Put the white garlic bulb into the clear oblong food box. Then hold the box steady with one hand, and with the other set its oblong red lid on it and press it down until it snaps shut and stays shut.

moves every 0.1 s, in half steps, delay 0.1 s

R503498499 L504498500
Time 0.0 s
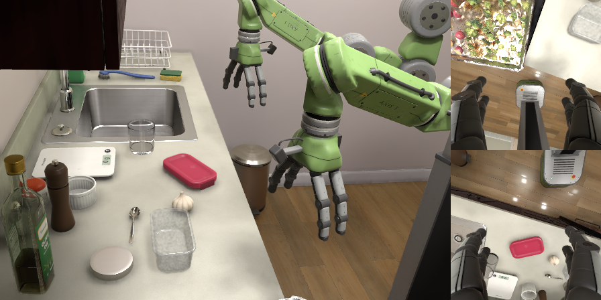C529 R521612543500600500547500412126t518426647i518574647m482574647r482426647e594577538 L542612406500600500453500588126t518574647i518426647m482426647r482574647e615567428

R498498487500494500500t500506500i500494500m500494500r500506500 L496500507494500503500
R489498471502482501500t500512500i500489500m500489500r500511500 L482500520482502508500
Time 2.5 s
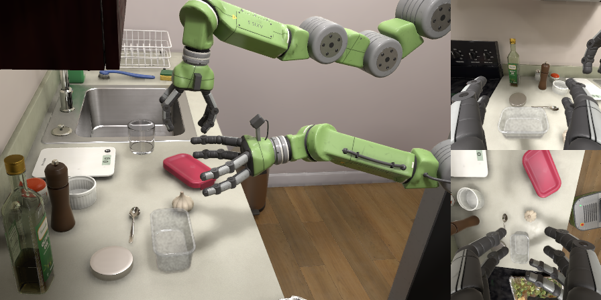C529 R485610481490599497597510523063t518460647i518539647m482539647r482461647e563562509 L496616444403517482482500598126t518574647i518426647m482426647r482574647e634612450

R509496500 L505496498
hold
R507496499
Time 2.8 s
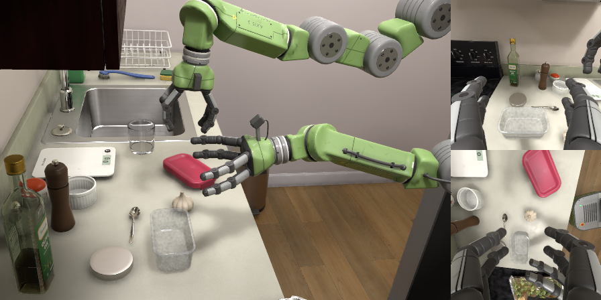C529 R485610481490599497597510523063t518460647i518539647m482539647r482461647e563563509 L496616444403517482482500598126t518574647i518426647m482426647r482574647e634612450

L504498497
L504498497
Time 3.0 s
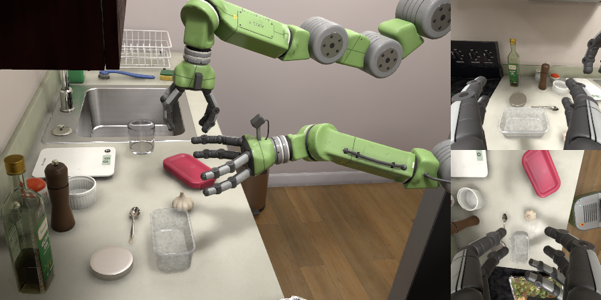C529 R485610481490599497597510523063t518460647i518539647m482539647r482461647e563563509 L496616444403517482482500598126t518574647i518426647m482426647r482574647e634612450

hold
R505504498 L503504499
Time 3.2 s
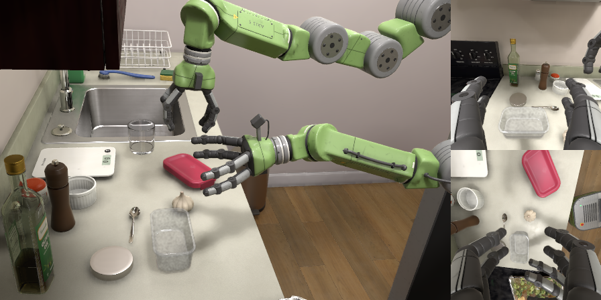C529 R485610481490599497597510523063t518460647i518539647m482539647r482461647e563563509 L496616443403517482482500598126t518574647i518426647m482426647r482574647e634612450

R504514500e498512499 L504514500e496516500
R504528500e498526499 L504528500e496530500
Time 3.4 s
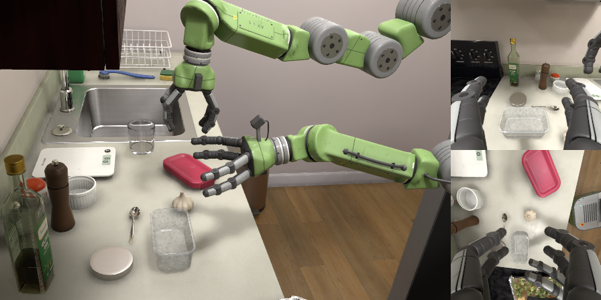C529 R485611481490599497597510523063t518460647i518539647m482539647r482460647e564564509 L496617443403517482482500598126t518574647i518426647m482426647r482574647e634613450

R504540500e496540498 L503540499e496544500
R503546499e496548498 L501546498e496548500
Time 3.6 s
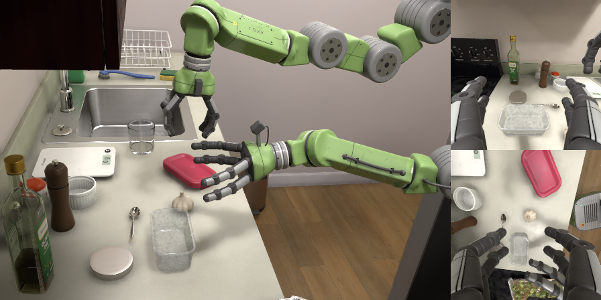C529 R486614481490599497597510523063t518460647i518539647m482539647r482460647e564566509 L496620444403517482482500598126t518574647i518426647m482426647r482574647e634615450

R504558500e498556499 L503558499e496550498
R504556500e498552499 L503554499e498548499
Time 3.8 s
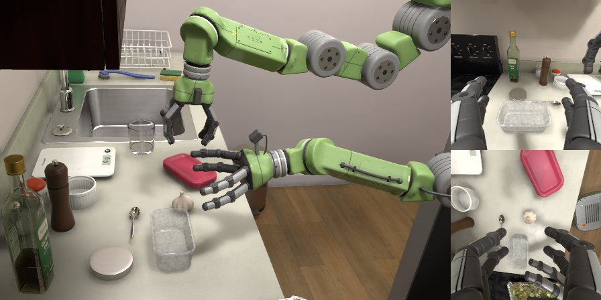C529 R485622481490599497597510523063t518460647i518539647m482539647r482460647e564574509 L496627443403517482482500598126t518574647i518426647m482426647r482574647e634623450

R505550498e498548499 L504552500e498546499
R505542498e496544498 L505542498e496544498
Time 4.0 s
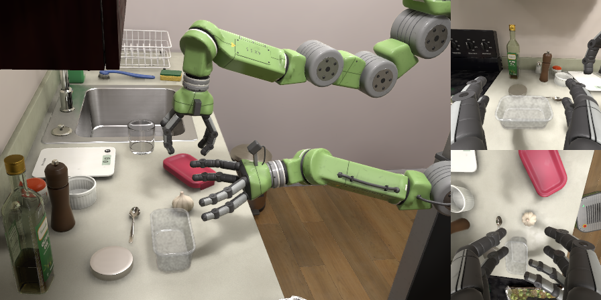C529 R485628481490599497597510523063t518460647i518539647m482539647r482460647e564579509 L496633443403517482482500598126t518574647i518426647m482426647r482574647e634628450

R504542500e496544498 L505542498e496544498
R504542500e496544498 L503544499e496544500
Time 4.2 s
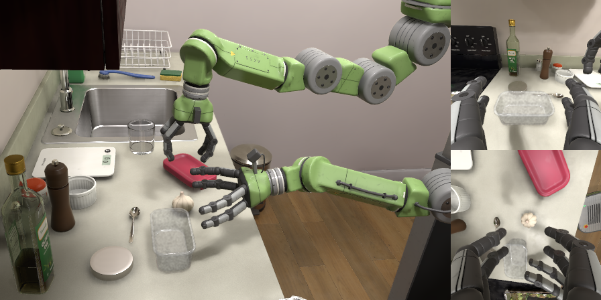C529 R486631481490599497597510523063t518460647i518539647m482539647r482460647e564582509 L496637443403517482482500598126t518574647i518426647m482426647r482574647e634630450

R504542500e496542498 L503544499e496544500
R504544500e498544499 L503544499e496544500
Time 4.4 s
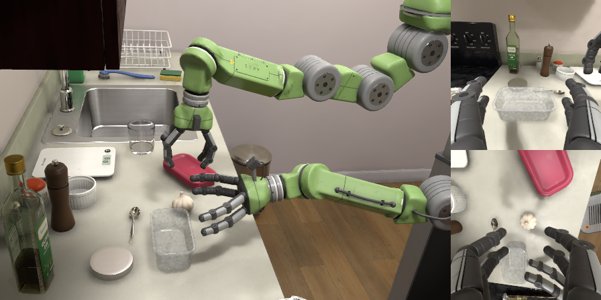C529 R486637481490599497597510523063t518460647i518539647m482539647r482460647e564589509 L496643443403517482482500598126t518574647i518426647m482426647r482574647e634637450

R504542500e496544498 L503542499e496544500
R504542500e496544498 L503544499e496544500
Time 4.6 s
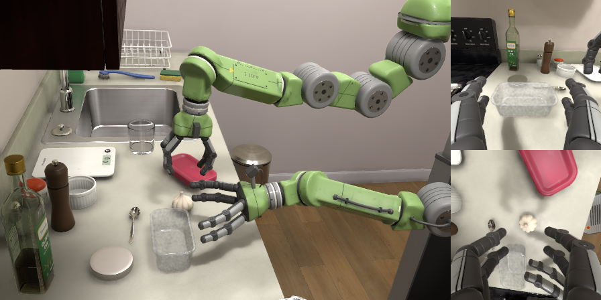C529 R486642481490599497597510523063t518460647i518539647m482539647r482460647e564594509 L496648443403517482482500598126t518574647i518426647m482426647r482574647e634642450

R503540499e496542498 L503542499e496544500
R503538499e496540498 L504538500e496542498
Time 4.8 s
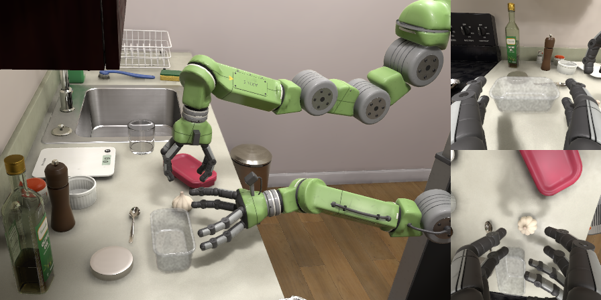C529 R485646481490599497597510523063t518460647i518539647m482539647r482460647e564598509 L496652443403517482482500598126t518574647i518426647m482426647r482574647e634647450

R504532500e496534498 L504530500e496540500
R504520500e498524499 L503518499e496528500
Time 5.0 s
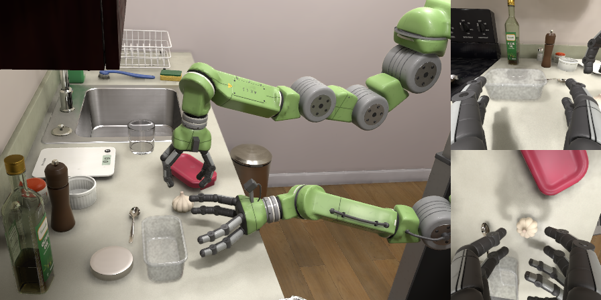C529 R485649481490599497597510523063t518460647i518539647m482539647r482460647e563600509 L496655443403517482482500598126t518574647i518426647m482426647r482574647e634649450

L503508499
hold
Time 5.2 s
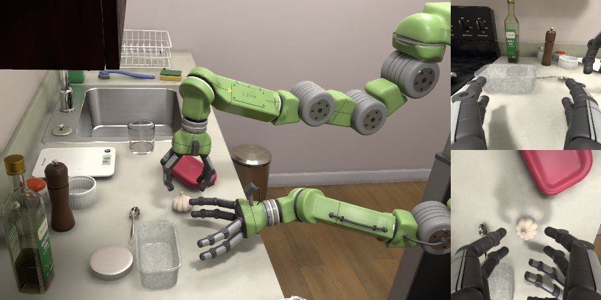C529 R485651481490599497597510523063t518460647i518539647m482539647r482460647e563603509 L496657443403517482482500598126t518574647i518426647m482426647r482574647e634653450

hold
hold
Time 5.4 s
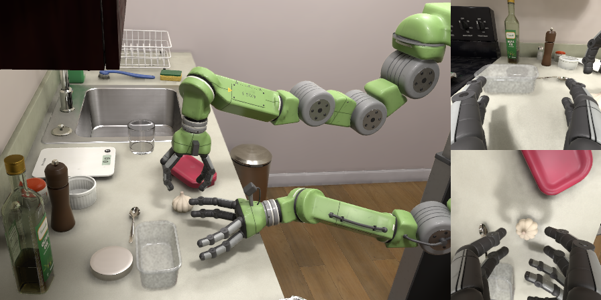C529 R485651481490599497597510523063t518460647i518539647m482539647r482460647e563603509 L496657444403517482482500598126t518574647i518426647m482426647r482574647e634653450

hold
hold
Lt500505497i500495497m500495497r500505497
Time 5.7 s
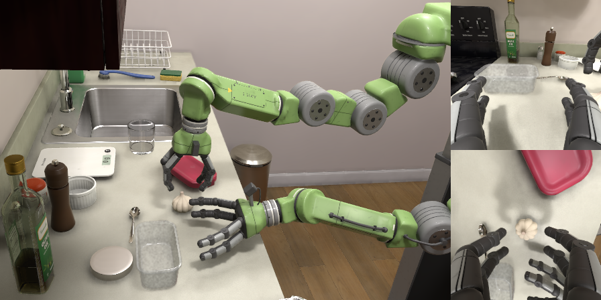C529 R485651481490599497597510523063t518460647i518539647m482539647r482460647e563603509 L496657443403517482482500598126t518574647i518426647m482426647r482574647e634653450

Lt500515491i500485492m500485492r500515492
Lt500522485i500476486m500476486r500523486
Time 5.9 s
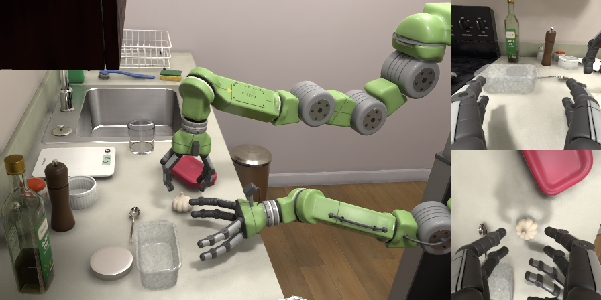C529 R485651481490599497597510523063t518460647i518539647m482539647r482460647e563603509 L496657443403517482482500598126t518580643i518421644m482421644r482579644e634653450

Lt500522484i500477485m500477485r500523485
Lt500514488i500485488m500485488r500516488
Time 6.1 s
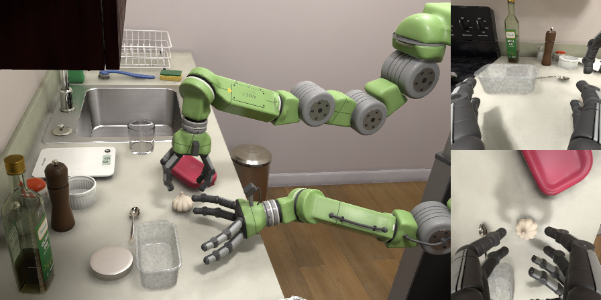C529 R485651481490599497597510523063t518460647i518539647m482539647r482460647e563603509 L496657444403517482482500598126t518595633i518405635m482405635r482594635e634653450

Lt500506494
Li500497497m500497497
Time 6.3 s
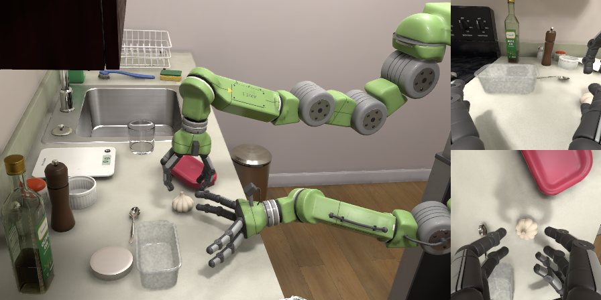C529 R485651481490599497597510523063t518460647i518539647m482539647r482460647e563603509 L496657443403517482482500598126t518601627i518400630m482400630r482601629e634653450

Lr500501499
R505500498 L502498496i500497498m500497498
R505510498 L496496482
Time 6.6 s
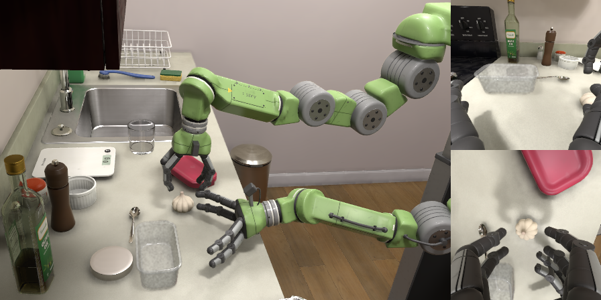C529 R485651481490599497597510523063t518460647i518539647m482539647r482460647e563604509 L496657443403517482482500598126t518601627i518399630m482399630r482601629e634653450

R503520499 L487496465500498500500
R501530498 L475494445
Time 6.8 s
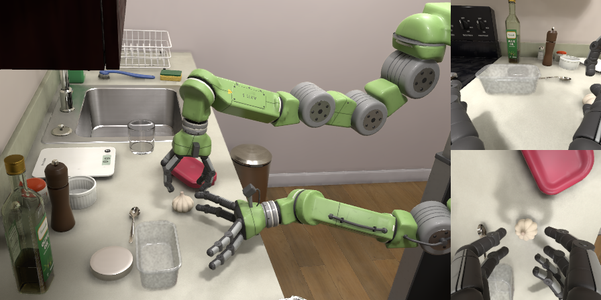C529 R486653481490599497597510523063t518460647i518539647m482539647r482460647e564604509 L495657441403517482482500598126t518601627i518398629m482398629r482601629e634653450

R498536499 L465498439500498500500
R501540498 L449508447
